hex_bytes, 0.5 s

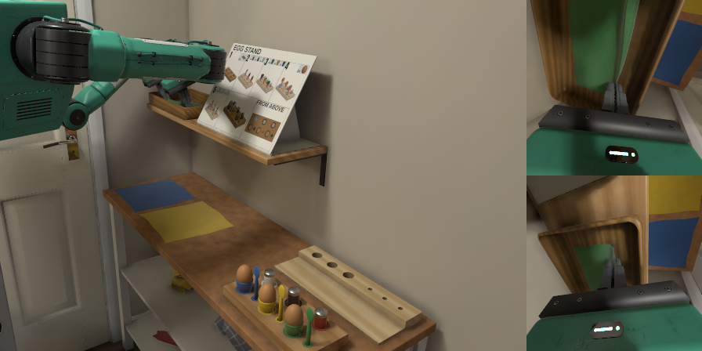R -264 366 1665, 28 93 23, -76 36 -54, 2. L -374 369 1810, 29 93 22, -74 37 -56, 2. Base. Camera 741, 1 35 93, 100 -3 0

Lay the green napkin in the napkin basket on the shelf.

7FB8017FD8088027FFE41805806801800800800E3F800800800
